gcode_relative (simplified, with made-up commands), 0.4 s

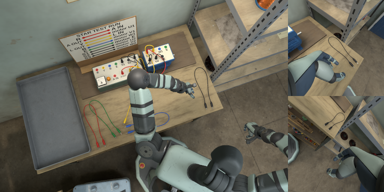R 382 -256 971, -29 -17 -94, 80 49 -34, 17, tips 12 19 104, 13 60 105, 6 36 62, -8 34 55. L 447 107 1004, -20 -76 -62, -78 -26 57, 17, tips 12 -19 104, 13 -60 105, 6 -37 62, -8 -34 56. Base. Camera 39 218 2268, 21 11 -97, 44 -90 0

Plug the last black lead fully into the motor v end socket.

T1 G91 G1 X0.0 Y0.0 Z0.0 A0.0 B0.0 C0.0 S16.5
T2 G91 G1 X13.9 Y-31.8 Z-19.1 A-2.4 B-7.1 C-14.0 S17.4
